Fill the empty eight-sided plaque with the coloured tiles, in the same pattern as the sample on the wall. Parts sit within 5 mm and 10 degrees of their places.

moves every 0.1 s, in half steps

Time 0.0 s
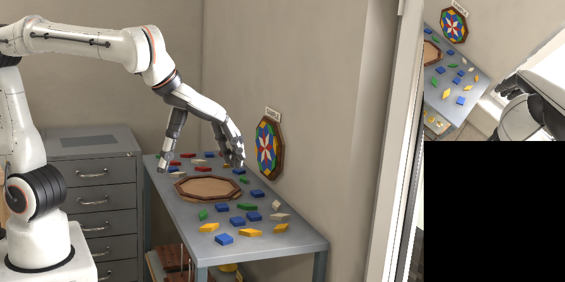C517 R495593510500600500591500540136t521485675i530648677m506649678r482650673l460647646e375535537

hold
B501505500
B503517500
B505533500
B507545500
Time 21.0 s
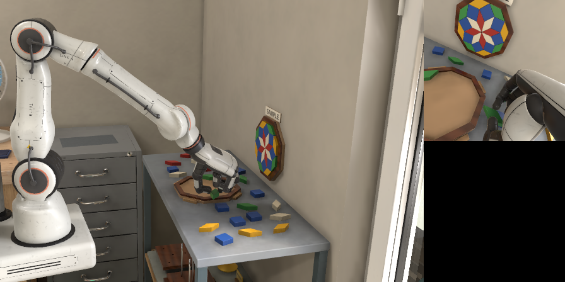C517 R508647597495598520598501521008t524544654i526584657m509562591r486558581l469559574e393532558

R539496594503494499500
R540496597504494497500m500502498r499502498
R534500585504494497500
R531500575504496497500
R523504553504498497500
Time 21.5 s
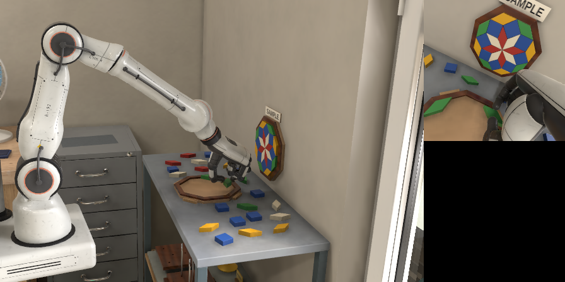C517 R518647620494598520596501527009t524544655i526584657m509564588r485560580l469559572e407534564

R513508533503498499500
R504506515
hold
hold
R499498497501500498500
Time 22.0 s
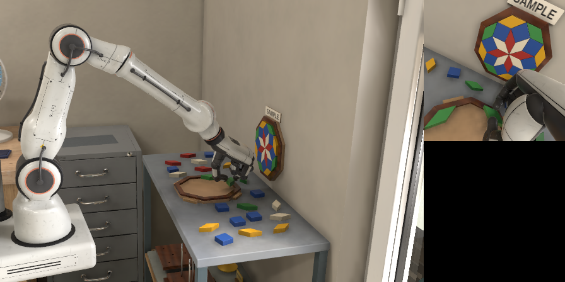C517 R520649625494598521596500528009t524544655i526584657m509564588r485560580l469559572e410535566

hold
hold
R502502496503504499500
R503506495504506500500
R500510496
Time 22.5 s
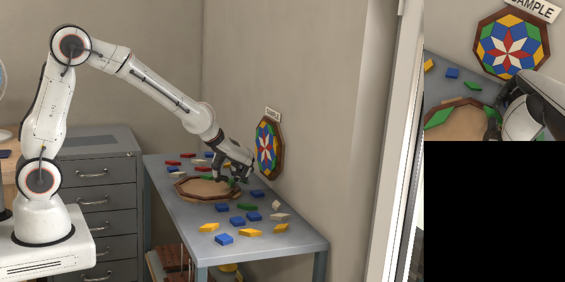C517 R521650624495597523597499525009t524544655i526584657m509564588r485560580l469559572e410535566

R498510499
R498510499
R498510499
R499510497
R502508501
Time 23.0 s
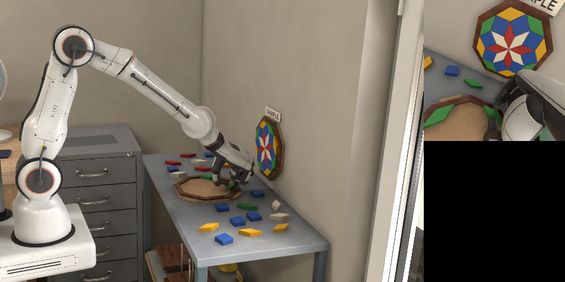C517 R521653624495597523597499525009t524544655i526584657m509564588r485560580l469559572e412535567

R504504502t501504499i501496498
R504500502t500501500i500499500
Rt500499500i500501500
Rt500499500i500502500
Rt500498500i500503500
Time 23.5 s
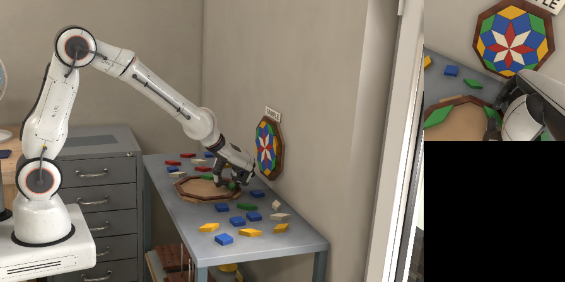C517 R522653625495597523597499525010t524543655i526584657m509564588r485560580l469559572e413536567

Rt500496500i499507500m500499503r500499502l500499502
Rt500498500m500498509r500499505l501497504
Rt500501500i499503500m500497511r500499505l501496505
Rm500499510r500498509l501498507
R497496496m499500507l501500504
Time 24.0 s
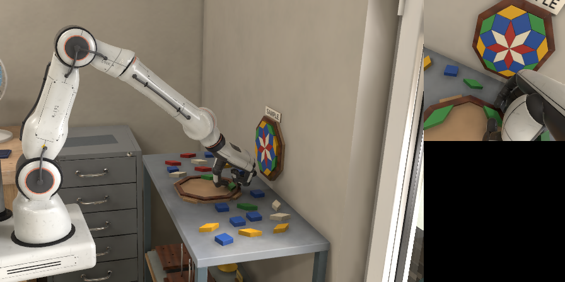C517 R522653625495597523597499525013t524541655i525591657m509561599r486559585l469555577e413536567

Rr500499506l501499503
Rm500501503l501500502
Rr500500502l501500503
hold
Rr500500501l500500502
R498490495500498500500
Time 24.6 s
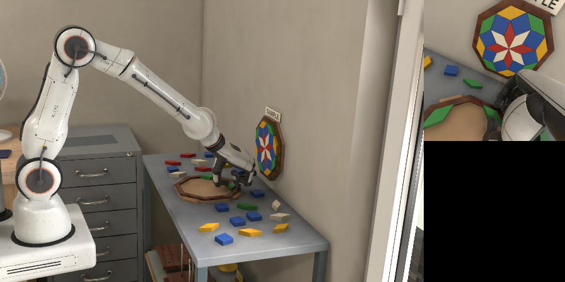C517 R521653625495597523597499525013t524542655i524591657m509562605r486557594l470555584e413536567

R500478487500496500500
R502474468500490500500t500498500i500502500
R505482444500484500500
R507488430500480500500
R509494418500474500500
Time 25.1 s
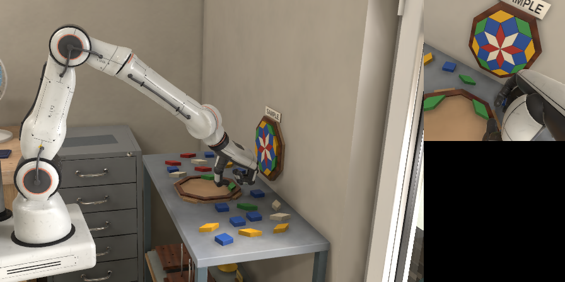C517 R522649614493597522593499536016t524540655i524593657m509562605r486557594l469555585e411535563

R508498404500470500500
R510500396500468500500
R509500398497468501500
R509500398497468501500
R509500398499470502500
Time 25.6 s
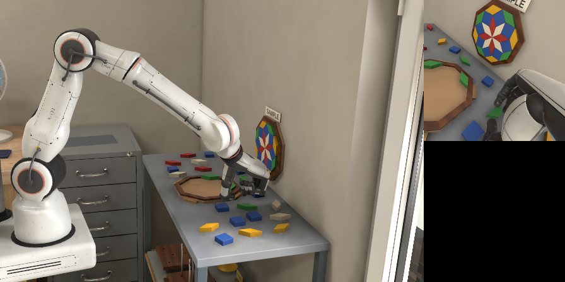C517 R524649587488598518579498562016t524540655i524593657m509562605r486557594l469555585e419537556

R508502395499470502500
R508502397499468502500
R508502397497468501500
R508502401496470503500
R509502409496472503500
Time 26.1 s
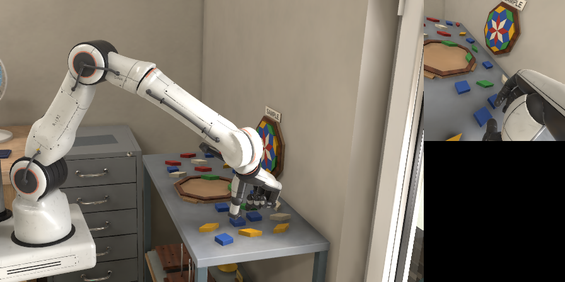C517 R527649560485598513558498582016t524540655i524593657m509562605r486557594l469555585e431544546

R507504421498476504500
R502508445498482504500
R501510465498488504500
R499506484497494501500
hold
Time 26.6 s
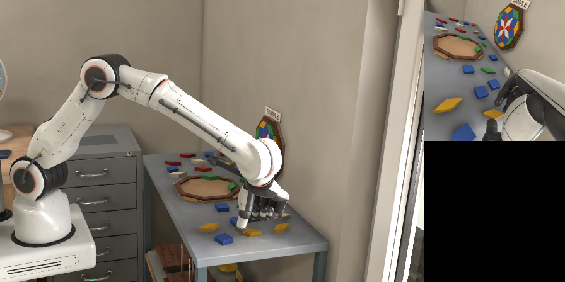C517 R528650547482598511545499589016t524540655i524593657m509562605r486557594l469555585e439550540

hold
hold
hold
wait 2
R499498502
hold
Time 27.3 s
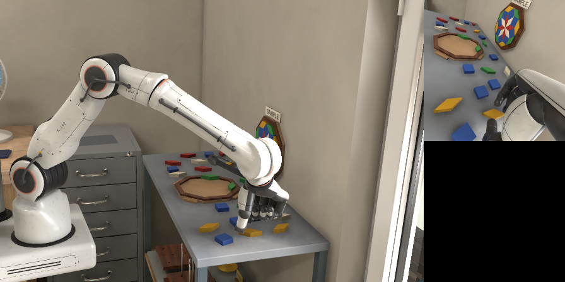C517 R528650547482598510545499589016t524540655i524593657m509562605r486557594l469555585e439550540

hold
R499502502
R508514511
R515526519500498500500
R511524514
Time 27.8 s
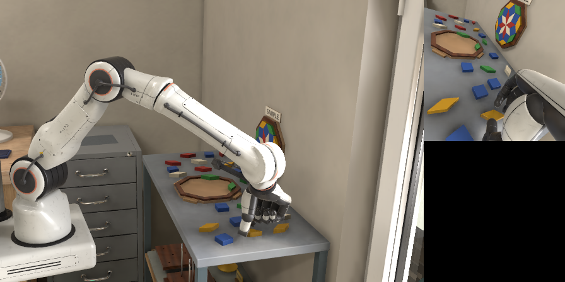C517 R530655549481598510544500590016t524540655i524593657m509562605r486557594l469555585e441552540

R502512505t500504500i500496500
R497504501t500510500i501491500
Rt500505500i501494500
Rt500502499i500498498m500500499r500500499l501501499
Rt500503497i500497497m500499495r500500496l501501496
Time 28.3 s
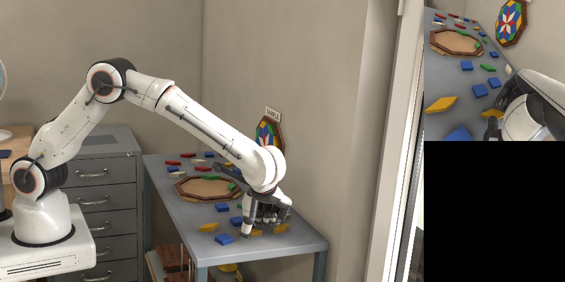C517 R530656549482598510544499590007t524546655i525587657m509562605r486557594l470555584e442553540

hold
Rt501504499i501496499m500500495r500500496l501501496
R497496501t501505499m500500495r500500496l501501496
R498482504m500500496r500501496
R497464510500502500500t500505498i500495498m500500496r500501496l500501497
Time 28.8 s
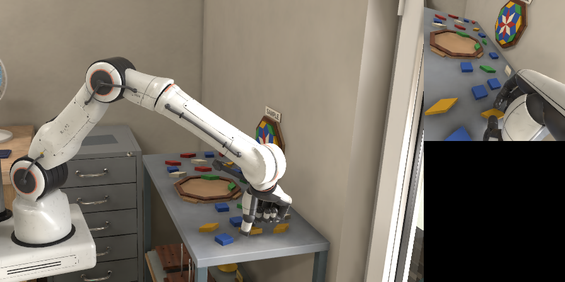C517 R531653550482598510544499590006t525547654i525587656m509561596r486558586l470557577e442552540

R492456536500510500500m500500496r500501496l500501497
R484458566500518500500m500500496r500501496l500501497
R481474586500524500500i501495498m500501496r500501496l500501497
R478488596500526500500
R477498602501528498500m500502498r499502498l500501498
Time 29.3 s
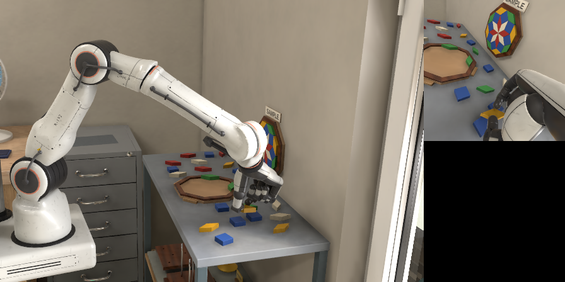C517 R527647570483598513561500579007t524547654i525587657m509563590r486559581l469559573e430543549

R478498605501528498500
R476498604501528498500
R477496602501528498500
R478496605501528498500
R479496603501528498500
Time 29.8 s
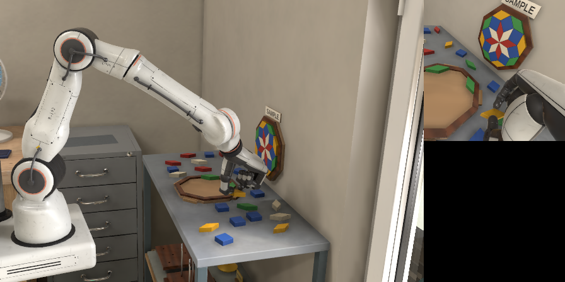C517 R522647599487598517580501560007t524547654i525587657m509564589r486560580l469560572e417537558

R478498605502530496500
R478496600502528496500
R479496594501526498500
R482498589501524498500
R484498579501520498500
